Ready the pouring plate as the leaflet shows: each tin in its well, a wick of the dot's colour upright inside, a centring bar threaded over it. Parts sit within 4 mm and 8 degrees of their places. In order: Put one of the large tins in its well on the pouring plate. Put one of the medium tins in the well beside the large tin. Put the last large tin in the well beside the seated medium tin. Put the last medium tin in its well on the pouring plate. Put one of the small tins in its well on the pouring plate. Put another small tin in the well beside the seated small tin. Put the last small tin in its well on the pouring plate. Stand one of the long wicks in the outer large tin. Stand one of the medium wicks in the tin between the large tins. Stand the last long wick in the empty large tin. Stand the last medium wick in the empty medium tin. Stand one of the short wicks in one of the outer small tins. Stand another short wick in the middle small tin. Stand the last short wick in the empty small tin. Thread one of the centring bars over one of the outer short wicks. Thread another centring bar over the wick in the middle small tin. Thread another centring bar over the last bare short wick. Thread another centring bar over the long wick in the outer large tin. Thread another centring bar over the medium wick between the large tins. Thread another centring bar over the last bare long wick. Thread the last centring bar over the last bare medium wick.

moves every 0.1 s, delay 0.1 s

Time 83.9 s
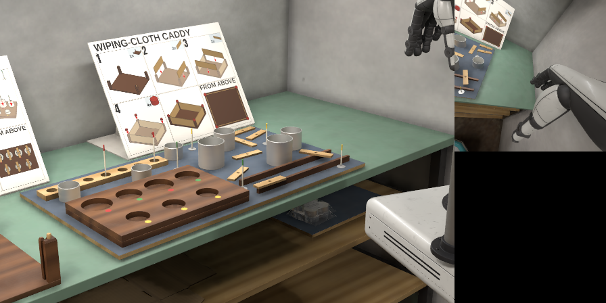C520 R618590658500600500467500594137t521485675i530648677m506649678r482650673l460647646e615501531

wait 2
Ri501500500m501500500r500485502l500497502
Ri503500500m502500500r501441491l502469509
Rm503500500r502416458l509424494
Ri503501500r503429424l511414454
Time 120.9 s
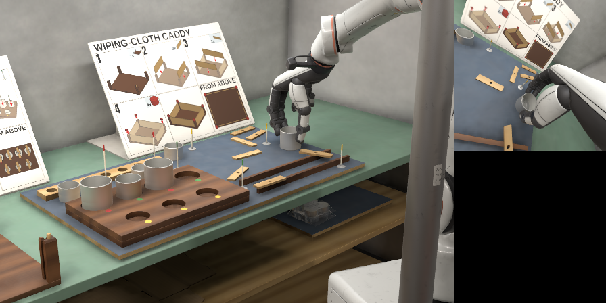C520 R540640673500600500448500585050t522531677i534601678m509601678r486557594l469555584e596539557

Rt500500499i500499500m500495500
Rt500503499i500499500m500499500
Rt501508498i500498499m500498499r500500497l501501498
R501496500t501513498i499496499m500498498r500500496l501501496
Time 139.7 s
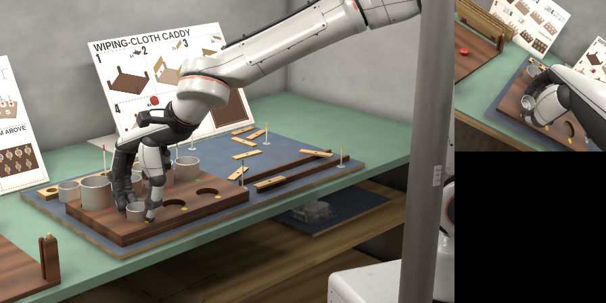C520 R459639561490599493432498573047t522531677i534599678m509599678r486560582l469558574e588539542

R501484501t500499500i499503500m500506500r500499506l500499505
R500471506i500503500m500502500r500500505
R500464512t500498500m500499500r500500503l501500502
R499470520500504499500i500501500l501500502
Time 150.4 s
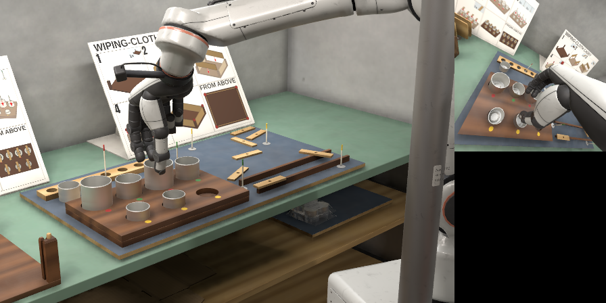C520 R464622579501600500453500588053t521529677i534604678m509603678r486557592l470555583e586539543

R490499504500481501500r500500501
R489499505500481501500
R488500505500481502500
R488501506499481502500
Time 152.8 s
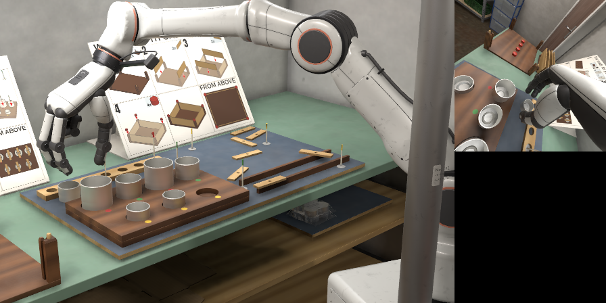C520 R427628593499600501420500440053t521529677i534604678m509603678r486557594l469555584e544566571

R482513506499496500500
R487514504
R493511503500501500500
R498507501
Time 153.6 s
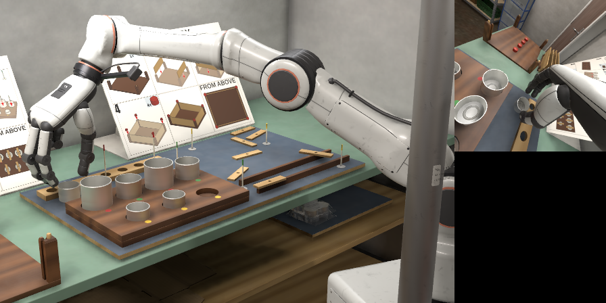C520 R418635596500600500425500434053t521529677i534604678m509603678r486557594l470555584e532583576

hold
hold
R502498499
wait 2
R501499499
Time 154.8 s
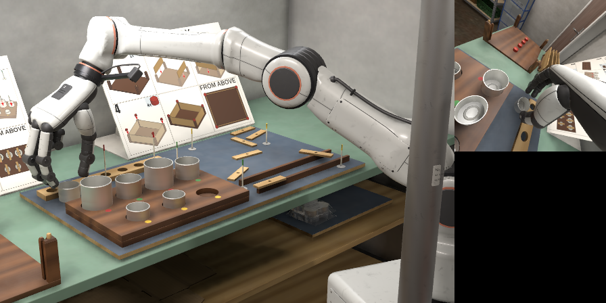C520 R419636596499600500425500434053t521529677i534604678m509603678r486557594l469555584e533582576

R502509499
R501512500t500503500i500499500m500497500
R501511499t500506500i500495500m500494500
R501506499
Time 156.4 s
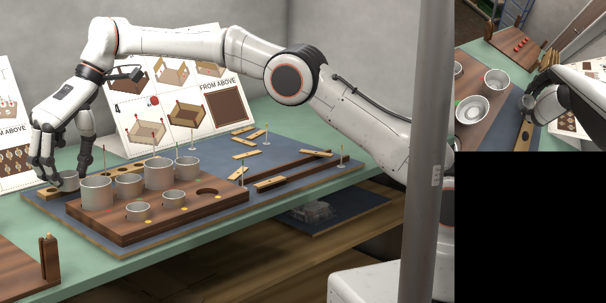C520 R420634596499600500425500434036t522538676i534596678m509594678r486557587l470557578e534581576

R527467497500504500500t501509498m500495498r500501496l500501497
R525480497500511499500t501510498m500494498r499501496l500501497
R524490497499515499500i499496499r499501496l500501497
R524493497500517500500
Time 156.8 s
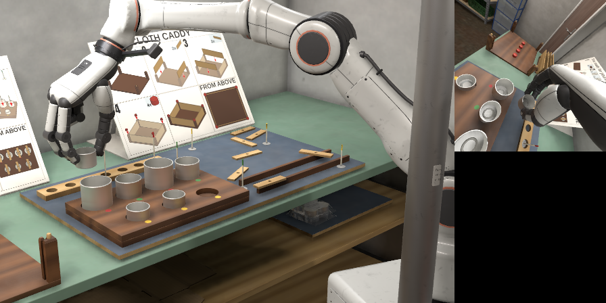C520 R430623595500600500418500443036t522538676i534595678m509594678r486558583l470558574e545565571

R527494497500519500500r500502498l500501498
R531494496500519500500
R535496497501518500500
R538496496501518500500r499502499
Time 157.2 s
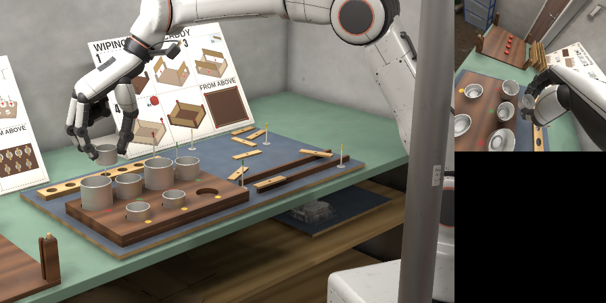C520 R442621594499600499405499468036t522538676i534595678m509594678r486560580l469560572e561551563

R539496496501518499500
R539496496501518499500
R539497496500518499500
R539497496500518499500
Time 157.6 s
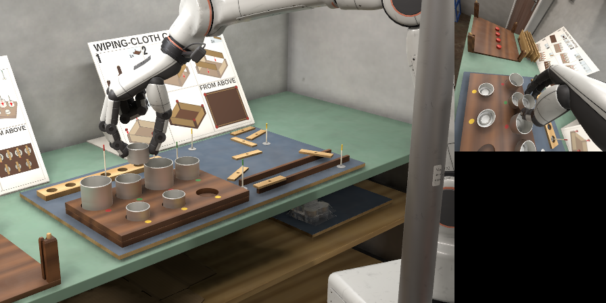C520 R458620592499600500400499496036t522538676i534595678m509594678r485561580l469560572e580541553

R537498497501518499500
R534498497501518499500
R529499497501518498500
R524501498501518498500
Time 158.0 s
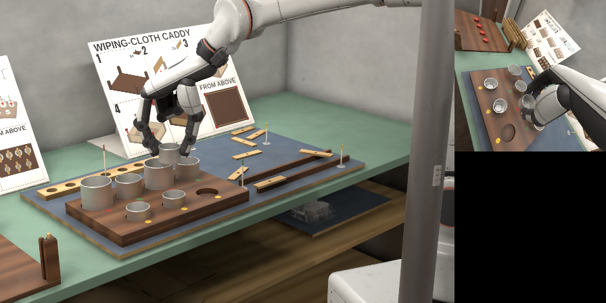C520 R474620591498600500403498524036t522538676i534595678m509594678r485561580l469560572e598538543

R522503499501517499500
R522505499500515499500
R525513498500510498500
R527524498
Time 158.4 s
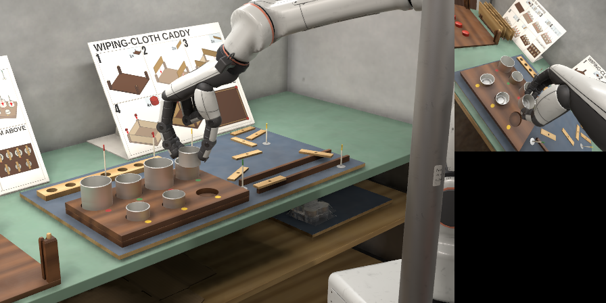C520 R483622590498600500412499547036t522538676i534595678m509594678r485561580l469560572e608538538

R521526498
R510521500
R503514500
R501507500
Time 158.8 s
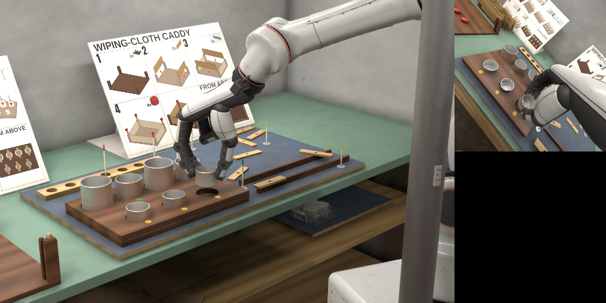C520 R490633589500600500412500548036t522538676i534595678m509594678r485561580l469560572e612539536

R501503500
hold
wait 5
R501500501
hold
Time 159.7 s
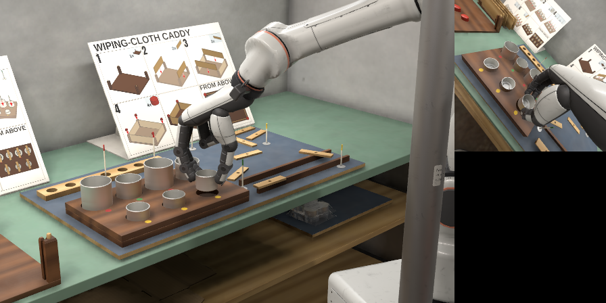C520 R490634589500600500412500548036t522538676i534595678m509594678r485561580l469560572e611539537

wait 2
R501500500
R501501500
R501503501
R501504501
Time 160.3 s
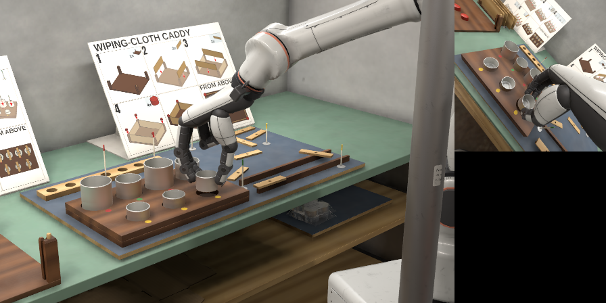C520 R490635590500600500412500548036t522538676i534595678m509594678r485561580l469560572e611539537

R502506500
R502508500500500501500
R501508500
R501505500
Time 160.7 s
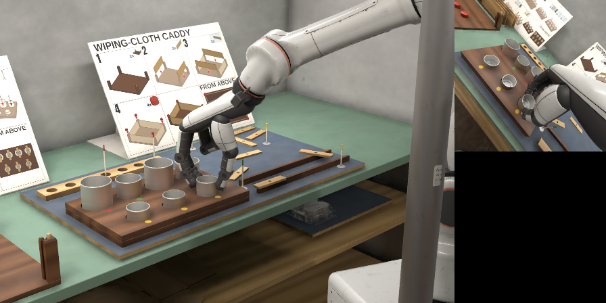C520 R491638590500600500412500548036t522538676i534595678m509594678r485561580l469560572e611538537

hold
hold
hold
R500500500501499500500t500505499i500498499m500497499
R500500500501497500500t500501500i500499500m500499500
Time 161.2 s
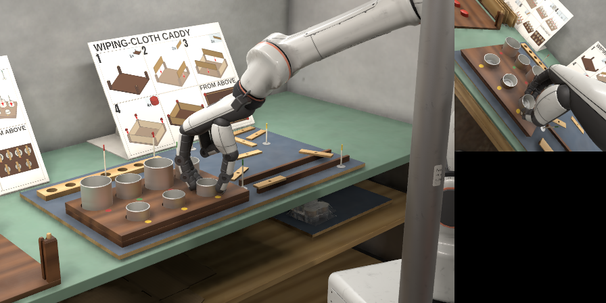C520 R491639590500600500412500548036t522538676i534595678m509594678r485561580l469560572e610538537

Rt500499500i500501500m500501500
Rt500498500i500502500m500502500
Rt500498500i500503500m500503500
Rt500498500i500503500m500503500
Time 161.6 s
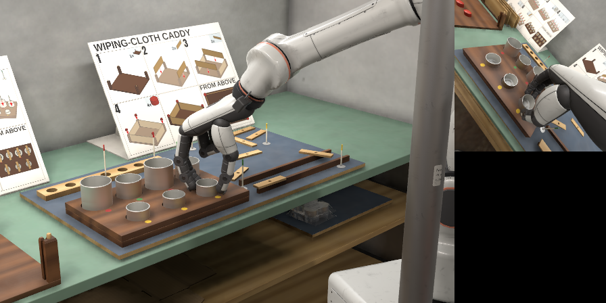C520 R490639590500600501411499545040t522535677i534597678m509596678r485561580l469560572e610538537

Rt500497500i500503500m500504500r500499501l500499501
R501498500m500504500r501497504l501498505
R501492500r500498504l500498504
R501485501500501500500r500498509l501498508
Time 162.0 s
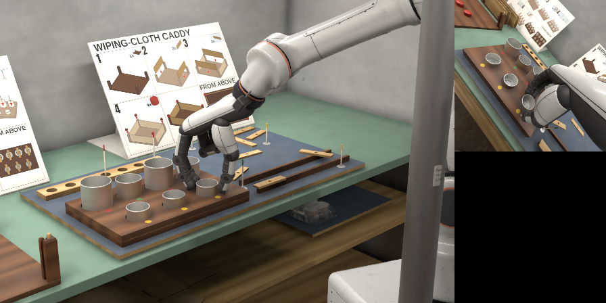C520 R491639590500600501411499546047t521533677i534600678m509600678r486559582l469558575e610538537

R501475501l500499505
R501470500499501500500r500499504l500500504
R501472500500501500500r500500503l501500502
R501481500500501500500r500500503l501500502
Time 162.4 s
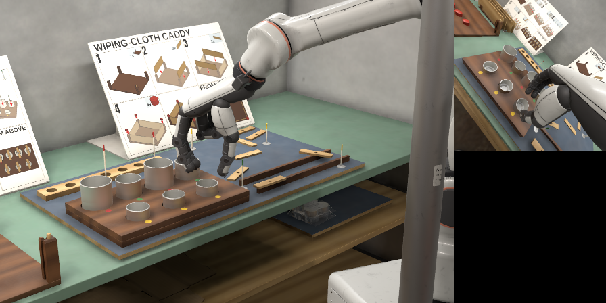C520 R491628590499600500412499547048t521532677i534600678m509601678r486558590l469557581e613539536

R501491500l501500502
Rr500500502l500499502
hold
Rl501499501
Ri500501500r500500501
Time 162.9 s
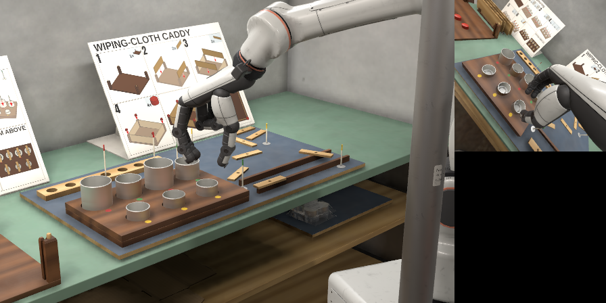C520 R491624590499600500412499548048t521532677i534600678m509601678r486558593l470555584e614539535

R501499500t500495501i499508502m500494496
Rt500480503i496523504m499475480
Rt500464501i495537501m499462454
Rt500461498i491533498m500469441
Rt500471496i492524495m501486456
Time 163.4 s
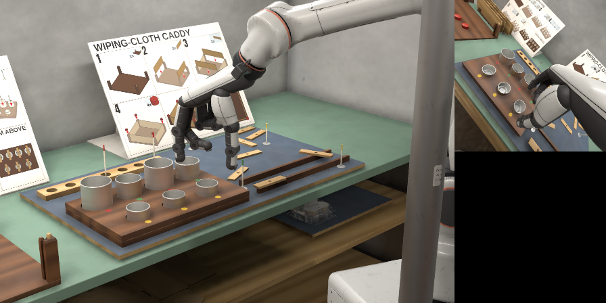C520 R491624590499600500412499548073t521505679i530632681m507567644r486557594l470555584e614539535

Ri493511497m501500476
Ri497505498m501501490
Rm500501494
hold
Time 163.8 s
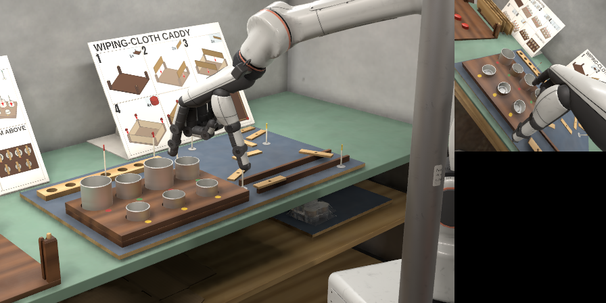C520 R491624590499600500412499548100t521484675i522648676m509562607r486557594l470555584e614539535

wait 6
R500499500t500503501i500496501
R499494501t500512502i500487502
R497490503t500517502i500483502
R493489505i500486501
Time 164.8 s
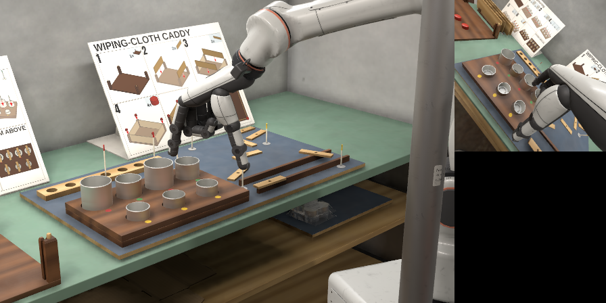C520 R490624590499600500412499548094t521488676i522643677m508562606r486557594l470555584e614539535

R489492507t500509500i500489500
R487494508t500509499i500489499
R487496509500501500500t500509500i500490500
R488497508t500510500i500489500
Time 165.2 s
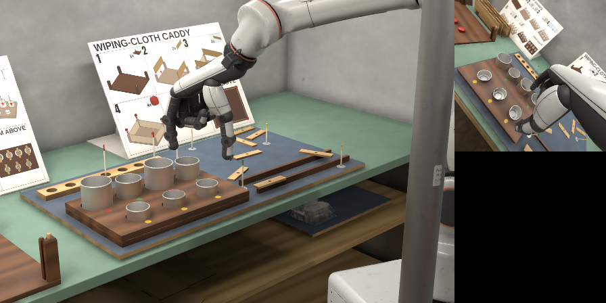C520 R486620592500600500412500548068t522504677i522625678m508562606r486557594l470555584e610538537

R489498507501502501500t500511500i500487492
R489498507501503502500t500509500i500488488
R488498508501504502500t500508496i501489480
R488499508501503502500t500508491i502490486
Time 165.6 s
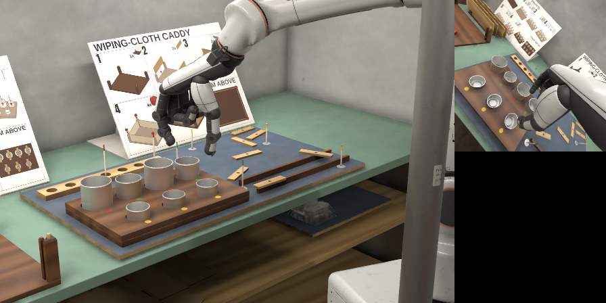C520 R480619596499600501414499550046t522517677i522607671m508562606r486557594l470555584e604538540

R487500508501503501500t501510482i502490492
R487500508501503501500i502490498
R487500509501502501500t501507487i501489500
R487500509501502502500t501510494i501489500
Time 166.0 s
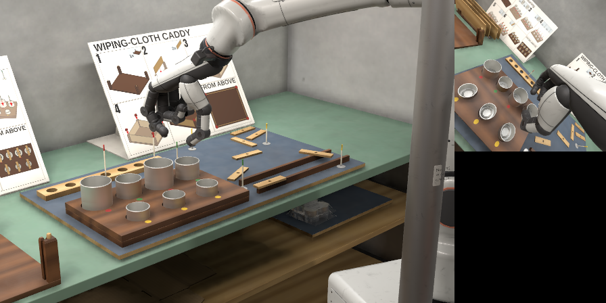C520 R474619599498600502416498554028t523529661i524595657m508562605r486557594l470555584e599538542

R487500509501502502500t501510497i500495500
R487501508501502501500t501508499i500496499
R487500509501502501500t501505500
R487500509501502501500t500508500
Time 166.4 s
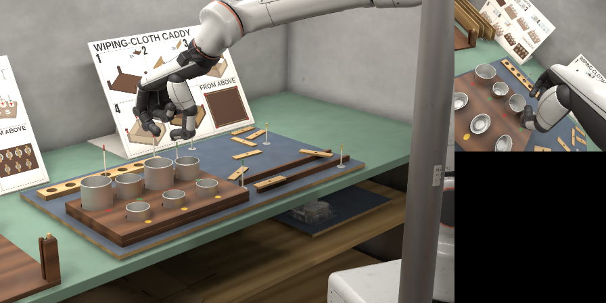C520 R468620603497600503418496557013t524540655i525586657m508562605r486557594l470555584e593538545

R486500509501502502500t500499499i500498499
R487501508501502501500t500501498i501495498m500500498r500500498l500500498
R487500508501502501500t501503500i501499500m500500501r500499500l500500501
R487500508501502501500t500505501l500500501
